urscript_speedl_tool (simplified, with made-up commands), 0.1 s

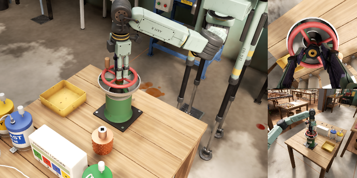R -18 655 857, 0 100 0, 41 0 -91, 47. Base. Camera 902, 4 66 75, 100 -6 0

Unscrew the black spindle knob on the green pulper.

speedl(in_tool([-0.001, 0.002, 0.004, 0.00, 0.00, -0.62]), a=5)
rq_move(241)
set_base([0.000, 0.000, 0.00])
